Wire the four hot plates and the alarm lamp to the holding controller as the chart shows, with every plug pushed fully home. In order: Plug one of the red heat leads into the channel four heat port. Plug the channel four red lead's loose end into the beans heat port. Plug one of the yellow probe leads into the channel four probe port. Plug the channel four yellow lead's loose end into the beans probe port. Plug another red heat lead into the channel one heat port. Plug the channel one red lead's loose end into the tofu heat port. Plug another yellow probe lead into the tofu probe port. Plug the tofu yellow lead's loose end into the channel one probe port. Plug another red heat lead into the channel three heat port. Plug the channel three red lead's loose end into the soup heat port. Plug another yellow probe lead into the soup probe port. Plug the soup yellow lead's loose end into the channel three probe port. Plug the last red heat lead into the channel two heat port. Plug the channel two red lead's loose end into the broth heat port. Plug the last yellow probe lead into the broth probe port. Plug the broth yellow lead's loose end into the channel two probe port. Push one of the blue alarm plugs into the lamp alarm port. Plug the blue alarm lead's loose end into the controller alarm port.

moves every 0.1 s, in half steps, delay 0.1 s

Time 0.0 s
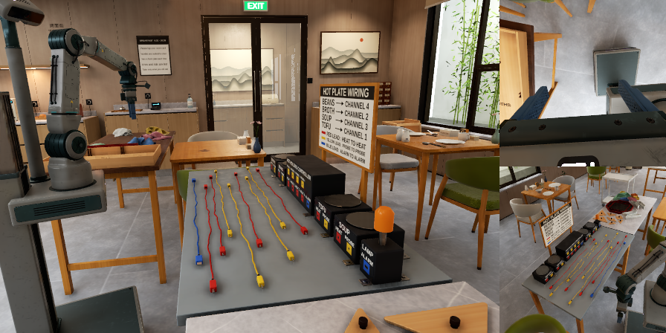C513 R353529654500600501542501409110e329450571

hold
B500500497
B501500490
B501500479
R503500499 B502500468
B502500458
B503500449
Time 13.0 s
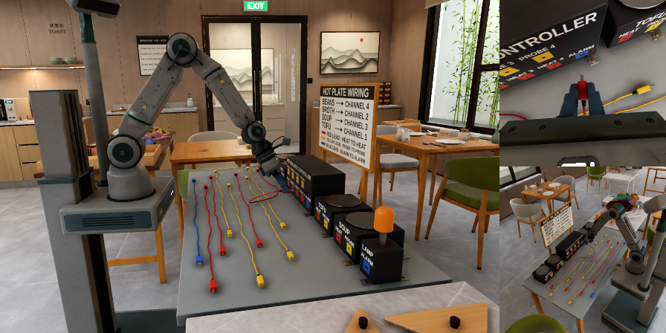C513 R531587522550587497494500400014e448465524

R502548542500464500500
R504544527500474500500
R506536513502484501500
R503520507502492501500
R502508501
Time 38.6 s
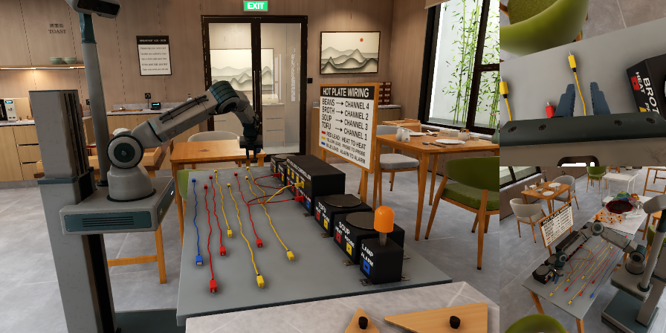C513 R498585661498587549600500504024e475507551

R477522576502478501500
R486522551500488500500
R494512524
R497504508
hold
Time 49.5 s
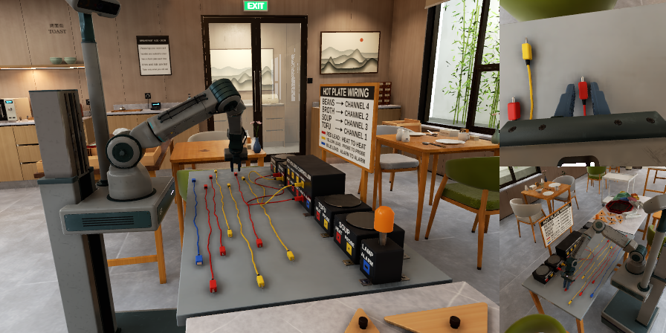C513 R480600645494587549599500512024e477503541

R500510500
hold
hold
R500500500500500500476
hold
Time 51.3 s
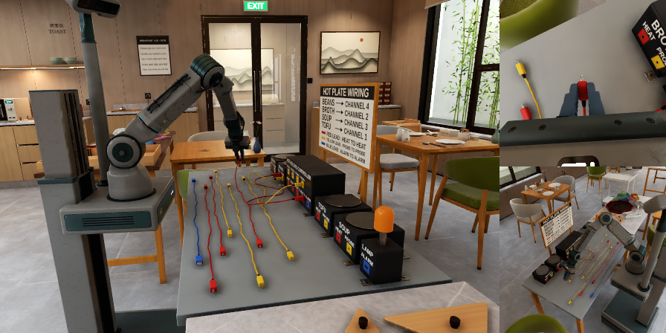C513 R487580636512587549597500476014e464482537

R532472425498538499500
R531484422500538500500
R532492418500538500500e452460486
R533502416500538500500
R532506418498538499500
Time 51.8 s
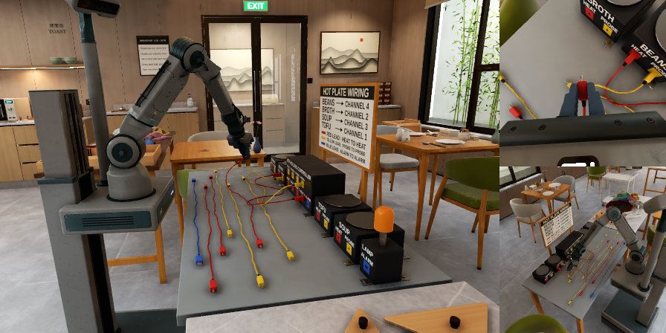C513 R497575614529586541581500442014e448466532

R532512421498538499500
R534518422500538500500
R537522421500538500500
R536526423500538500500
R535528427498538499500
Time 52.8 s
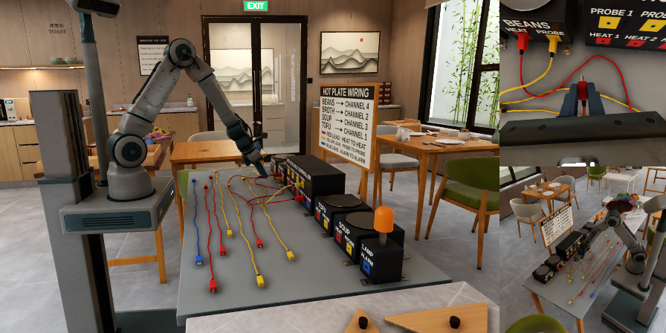C513 R516590578548587514528501404014e440467553

R543536478498524499500
R534528488500514500500
R519514496500506500500
hold
hold
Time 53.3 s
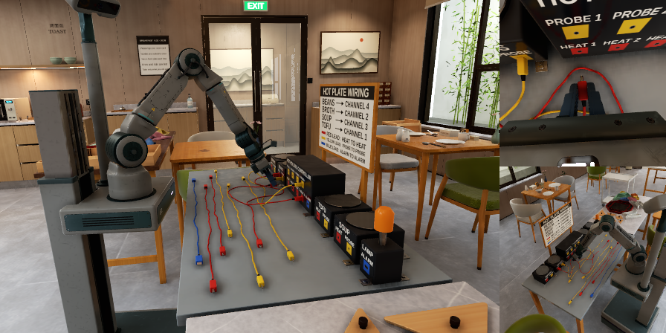C513 R524596575549587508515500401014e445473558

hold
hold
R516502501
R534502503
R544502505
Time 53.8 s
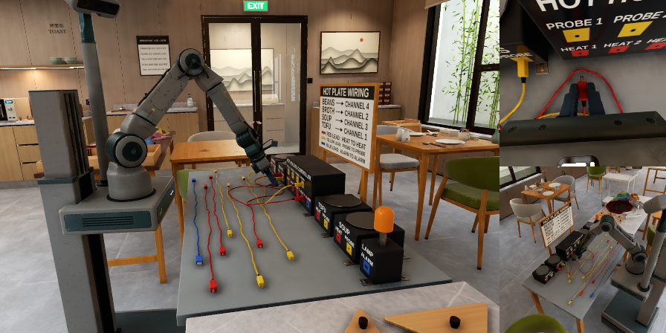C513 R527596575549587507515500401014e447474556

R542500506500498500500
R532498506
R524500504
R519500503
R519500503
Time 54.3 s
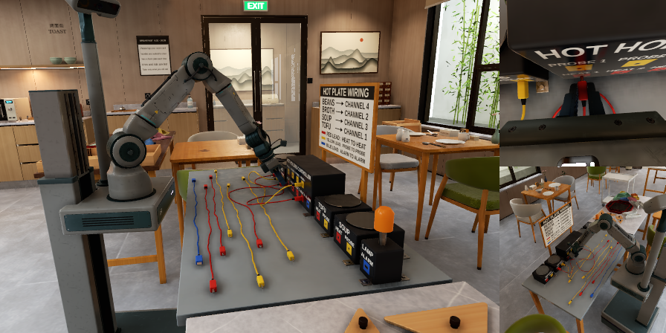C513 R534596576549587508516500401014e453477551

R524502504
R524502504
R522502502
R515502503
hold
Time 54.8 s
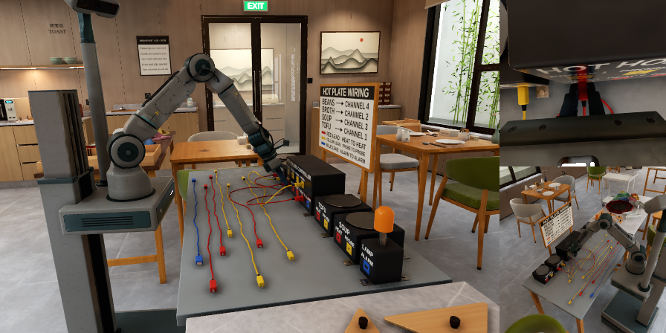C513 R536596577548587507516500401014e456478549

hold
R506502502
R498502499
R497502498501500498500
R497502498500500500512
hold
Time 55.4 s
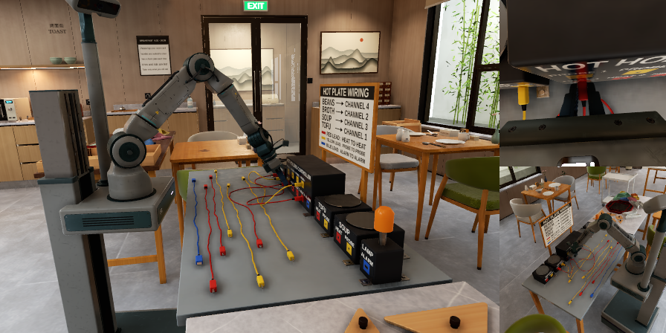C513 R536596577549587508516500401026e454477551

hold
R499498502
R499496502
R494486501
R485476497500502500500
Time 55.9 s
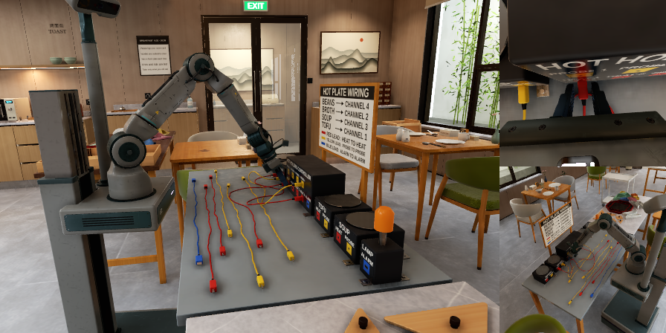C513 R535595577549587508516500401026e454477550

R465464484500510500500e462466492
R444458469500518500500
R436456449500528500500
R437458431500536500500
R446464415500538500500
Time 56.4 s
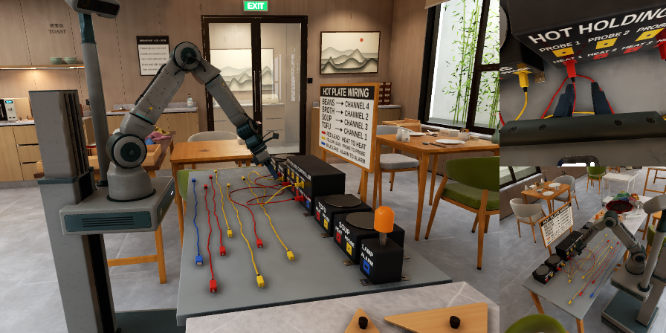C513 R523585567549587499498500400026e440466550

R452470405500540500500
R460476400500540500500
R466480397500540500500
R470482395499540502500
R474484393499540502500
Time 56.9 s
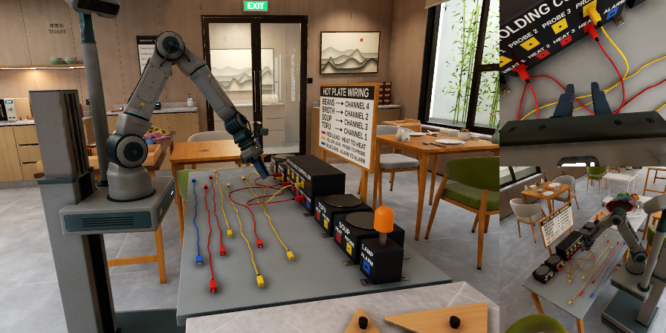C513 R513579542546587483464501407026e430460546

R478488390498538499500
R480492392498538499500
R483494394499538502500
R486494393499540502500e513496468
R488496390500540500500
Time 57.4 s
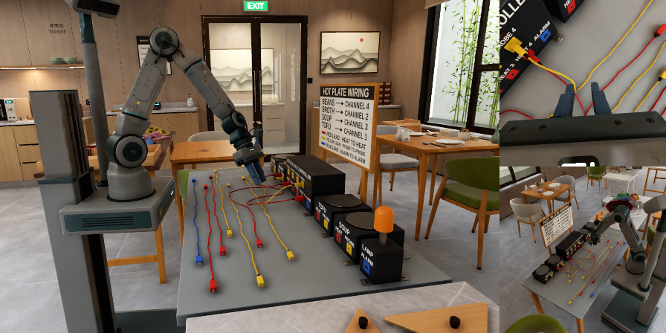C513 R508577514537587468435500424026e430458539

R487500391498540499500
R489504393498538499500
R492506395500538500500
R493508393500538500500
R493512393500540500500
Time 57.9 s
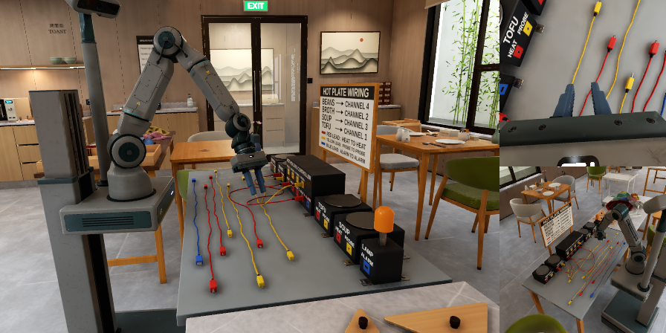C513 R506577489526587458415500448026e435459535

R494516396497538501500
R495522397499538502500
R497532405500536500500
R497540417500534500500
R498544444498524499500
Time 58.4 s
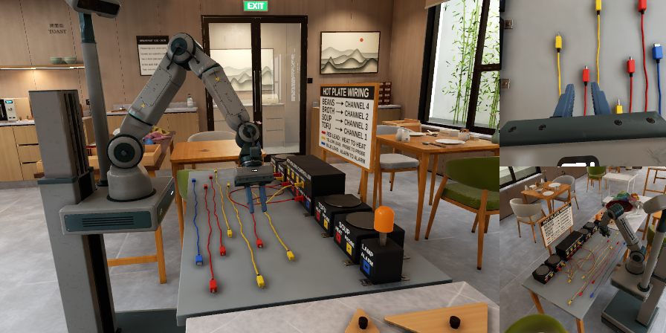C513 R504585461509587451402500482026e452468525

R501538469498512499500
R500522488498504499500
hold
R499500502500500500500
hold
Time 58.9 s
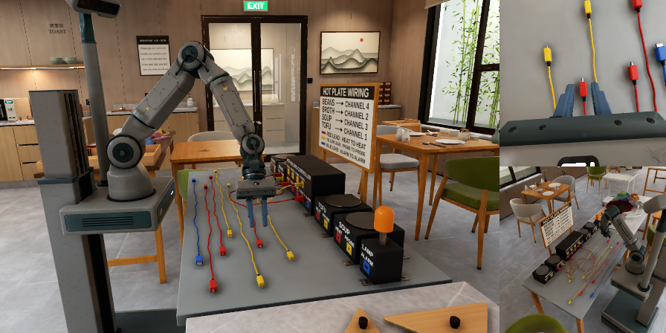C513 R504590457506587450401500488026e457473524

R500504500
R500520496500498500500
R503538492
R503550495500498500500
R502550497500498500500
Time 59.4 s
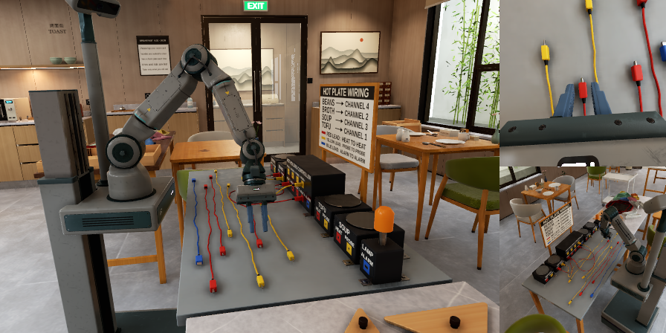C513 R505597456507587450401500487026e462477524

R500538500500498500500
R500524500
R500510500
R500504500
hold
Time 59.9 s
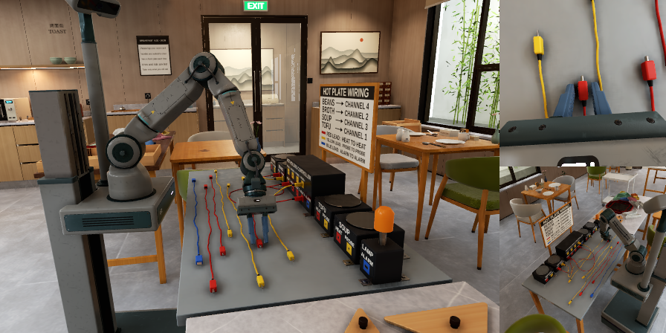C513 R505603456507587450401500486026e465481525

R500500500500500500474
hold
hold
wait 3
R508482503
R517464506500498500500
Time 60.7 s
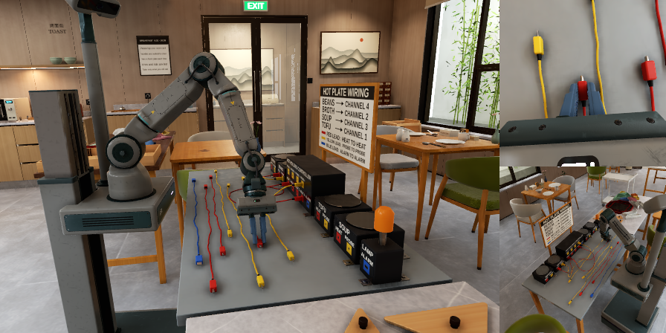C513 R505602456507587450401500486014e465480525

R531446515500492500500e467464488
R536442521500482500500e463460488
R538450522500472500500e463464491
R531464522500464500500
R530474524500460500500
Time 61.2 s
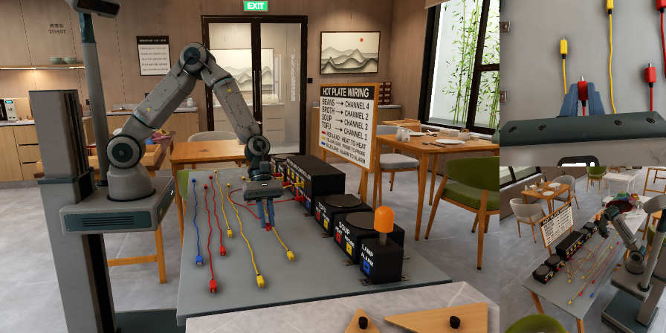C513 R513590460514587452404500471014e456472522

R529478526500458500500
R529482528502458501500
R528484530502458501500
R528486530501458498500
R529490533501458498500
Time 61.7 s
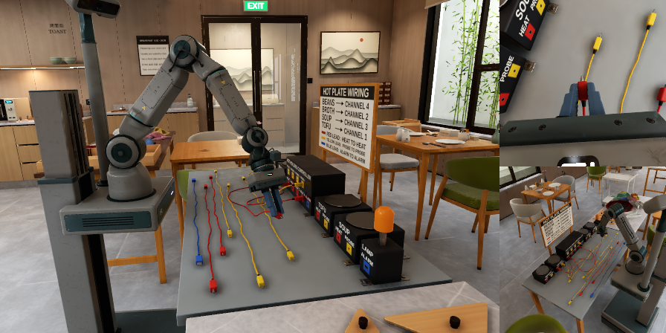C513 R520585467530587460421499439014e450467518

R528494535500460500500
R528496535500460500500
R529500536500458500500
R528506535502458501500
R528512535503458499500
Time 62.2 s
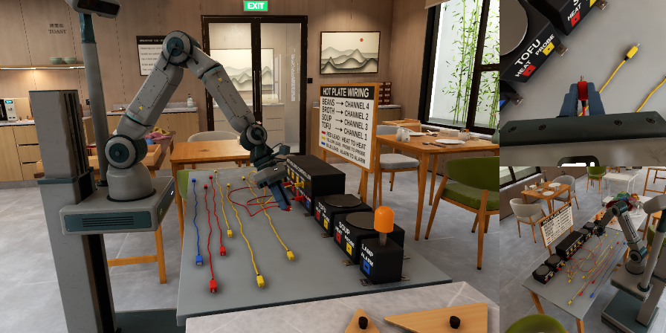C513 R527584476543587474449499414014e448466510

R526514533501460498500
R524518532500458500500
R523522531500458500500
R519528526502458501500
R517532525502460501500
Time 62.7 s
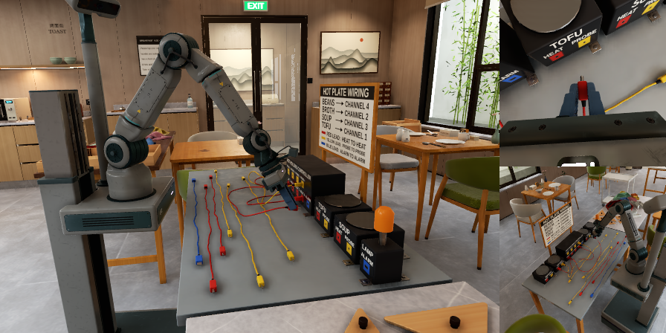C513 R533587484549587489479499402014e449468499

R516534520502460501500
R514534516501462498500
R511528509501472498500
R507522507501482498500
R503514502
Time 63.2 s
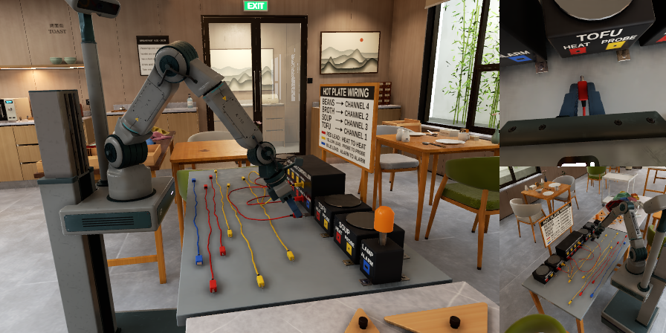C513 R537596489550587506513500401014e451479478

hold
R500500500
hold
R503500499
R516500501500498500500
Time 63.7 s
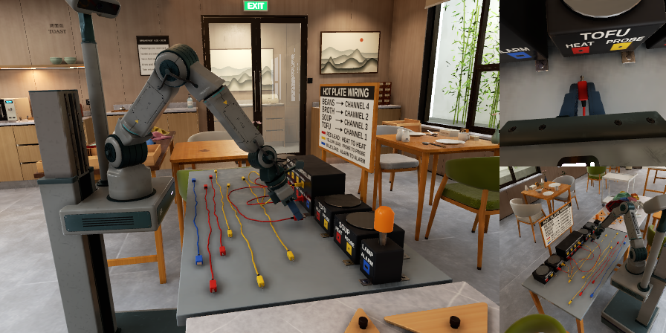C513 R538597489550586508515500401014e451479478

R534500503
R543500504500498500500
R544500505e516530479
R534500506e513524484
R525500502e510516492
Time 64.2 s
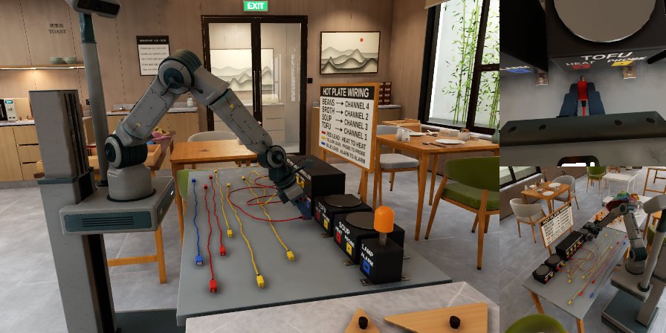C513 R546597490550586508516500401014e455486473

R519500503e508512498
R518498505e508510498
R524500504e510512499
R524500504e511510502
R524502504e509508504
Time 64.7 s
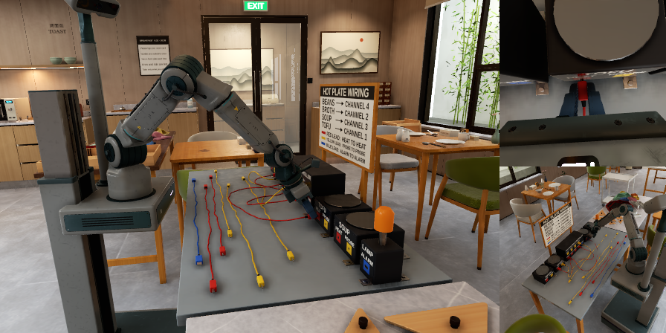C513 R550597490549587508516500401014e456488472

Re507504504
hold
hold
R506500502
R499500502
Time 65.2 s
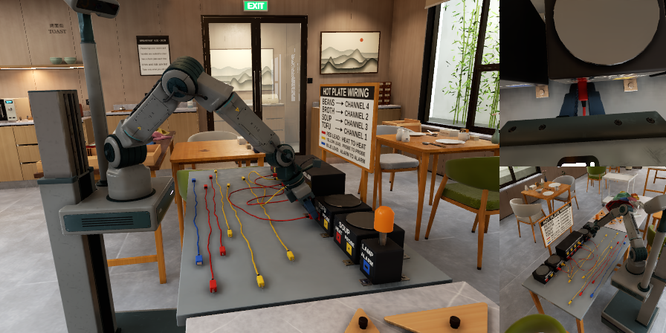C513 R550597490549587508516500401014e456488472

R497500501
R497500501501498498512
R498500499
R498500499500500500500
hold
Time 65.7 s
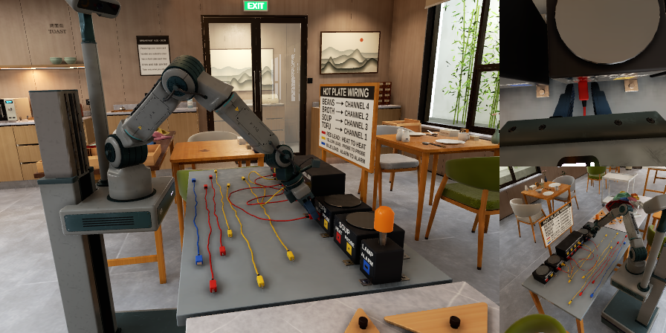C513 R550597490550586509517500401026e456488473

R499498502
R493488496
R487476494500502500500
R480470490500512500500
R478470483500522500500
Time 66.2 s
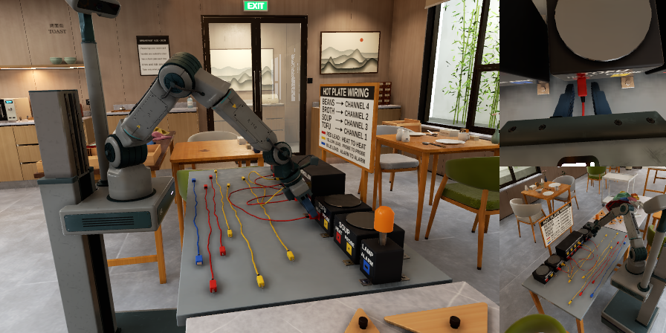C513 R548593489550586507513500401026e453484474

R475474472500532500500
R476478460500538500500
R476482456500542500500
R477484454500542500497
R478488453499540502500
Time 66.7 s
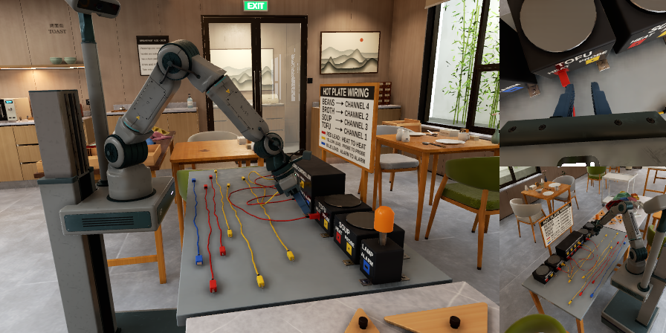C513 R541588480550586491481501402023e451473489

R479490451499540502500
R481492452500542500500
R480492454498542499500
R478494453497540501500
R479498451499540502500
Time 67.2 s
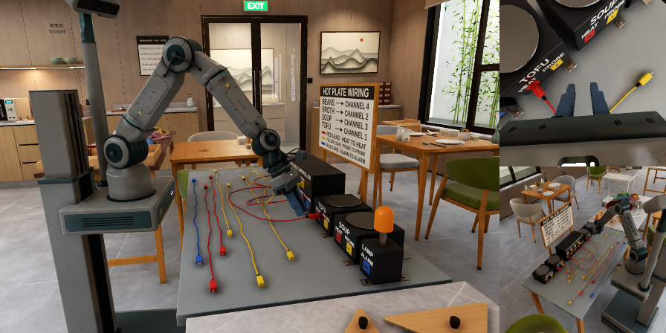C513 R537586469544586475451500413023e452471498

R479498451500540500500
R479498451500542500500
R481498452500540500500
R481500452499540502500
R481502452499540502500
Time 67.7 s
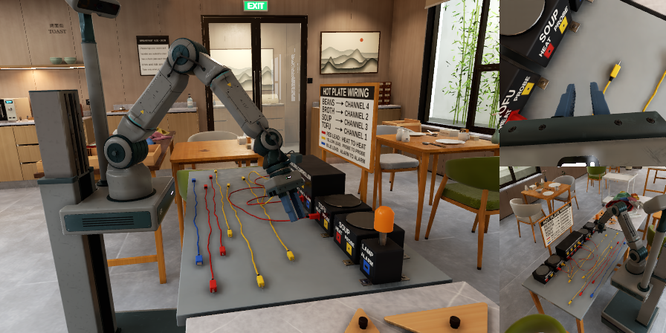C513 R531586455531587461421500439023e455473503

R482502455498540499500
R480504454500542500500
R480506454500540500500
R482508455499538502500
R483512460499536502500e519522489
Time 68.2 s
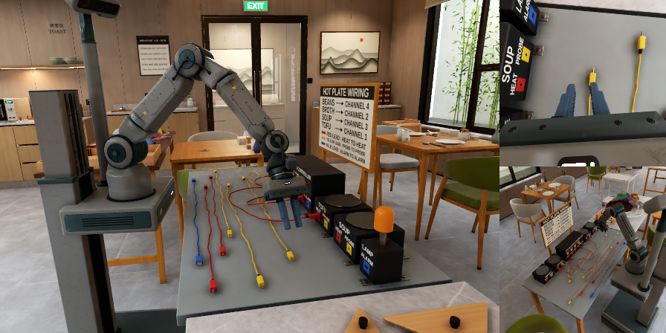C513 R526587443515587453405500470023e460477503

R488514471500528500500
R490516479500518500500
R495510490
R499504497
R500500500498500499500
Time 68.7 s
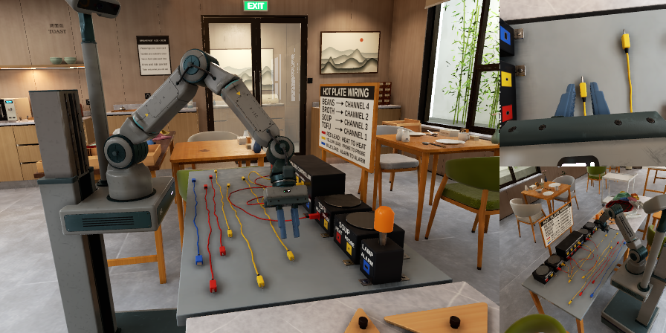C513 R524590439507587451401500484023e463480501

hold
hold
R501518498
R502538497500498500500
R503552499
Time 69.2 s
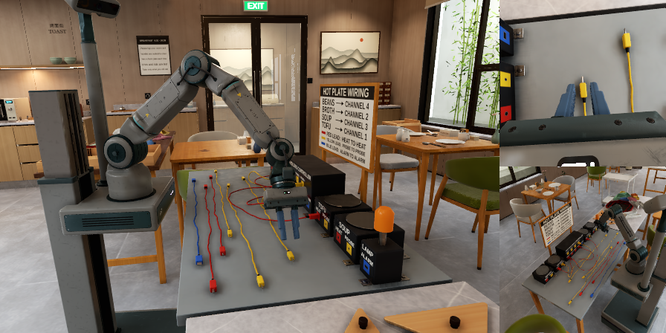C513 R524594438508587451401500484023e465483502

R502552501
R500540500
R500524500
R500510500
hold
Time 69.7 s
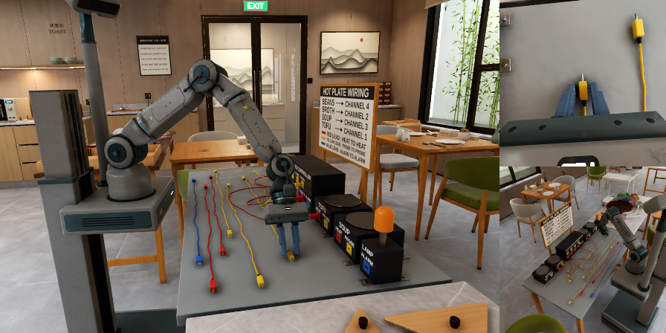C513 R525602438508587451401500484023e469488502

hold
R500500500500500500477
hold
hold
hold
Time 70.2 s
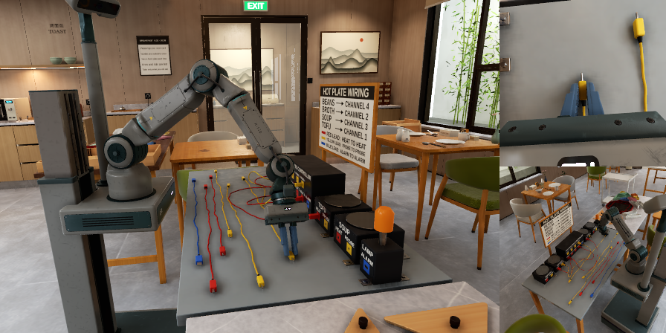C513 R525602439508587451401500484012e469488502

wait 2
R502490501500494500500
R506480502500486500500
R509470504500474500500
R512466508500466500500
R513462513502460501500
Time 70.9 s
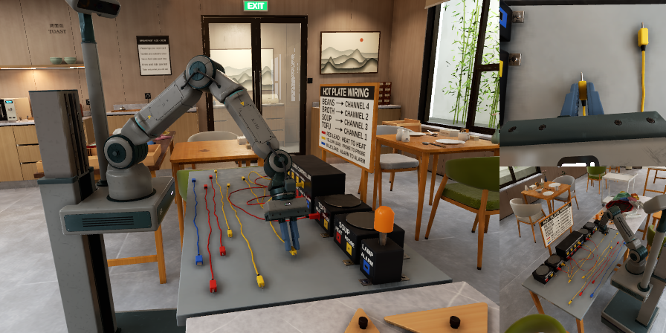C513 R526597439516586452405500468012e465483501

R512464518502458501500
R512468522501458498500
R512470529501458498500
R512474534500460500500
R510480535502460501500
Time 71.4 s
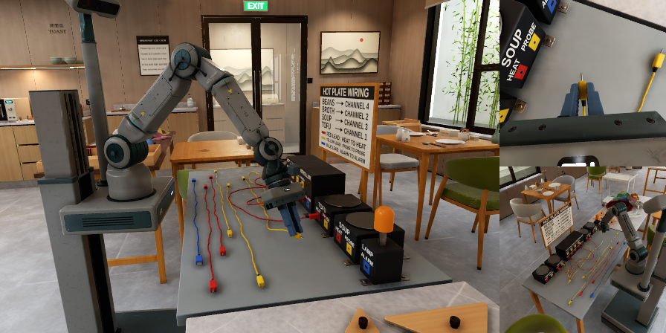C513 R529589445531586460421500438012e458476497

R512486541502458501500
R510490540500458500500
R511496543500458500500
R511502545502460501500
R509506544502460501500
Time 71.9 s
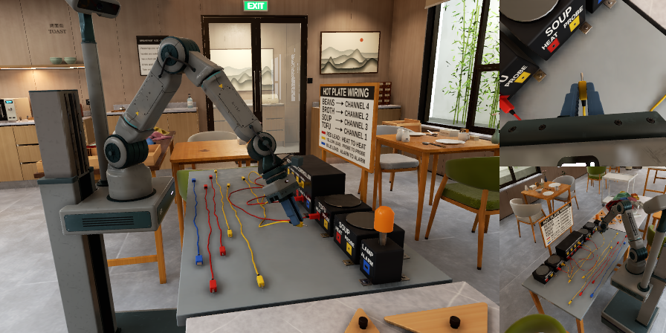C513 R532587456543587475451500413012e449472490

R509510544501458498500
R511514543501458498500
R512516541502458501500
R512520536502460501500
R513524535500460500500e488538426
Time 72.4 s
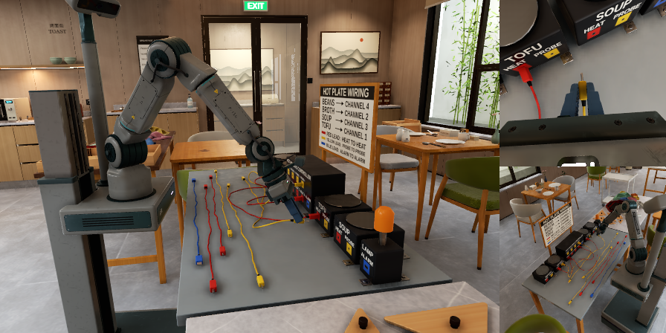C513 R535590467549587493486500401012e445475476

R514526533500460500500e491548422
R514526526502462501500e491552425
R515524517503472499500e496548443
R514520511501482498500e501538462
R508510505500490500500e503520481
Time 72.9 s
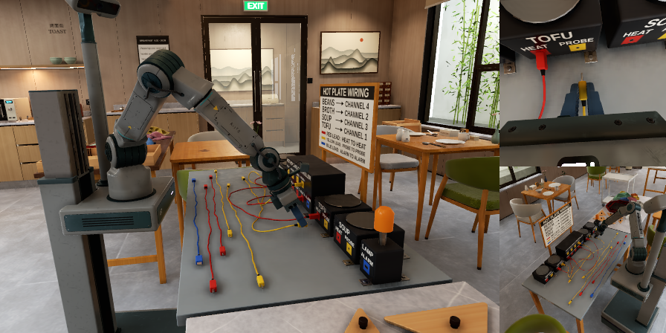C513 R539596473549587507514500401012e444487461

R503502502500496500500e500506493
hold
hold
hold
hold
R516500501
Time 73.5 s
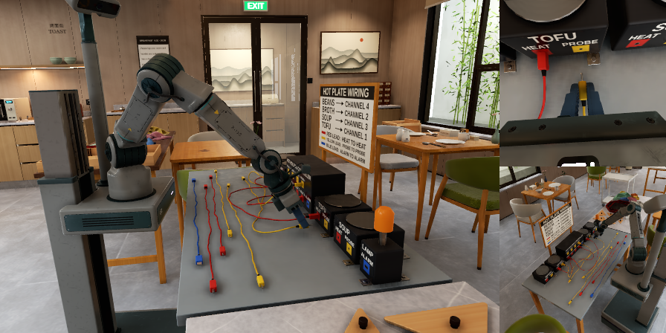C513 R539596473549587508515500401012e444488460

R534500503499498502500
R544500505
R543500504
R534500503
R524500504
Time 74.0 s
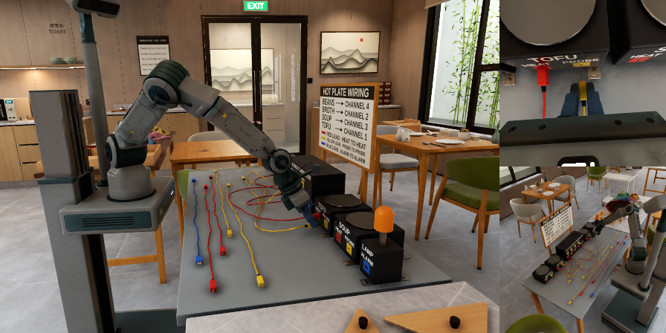C513 R548597473548587508516500401012e449493459

R521498504
R524498504
R528500504
R527500503
R526502505
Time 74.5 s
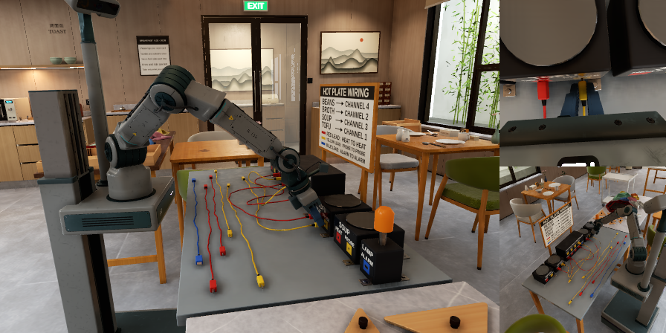C513 R551596474547588508516500401012e452495460

hold
R517500504500500496500
hold
R515500503
R506500502
R499500502
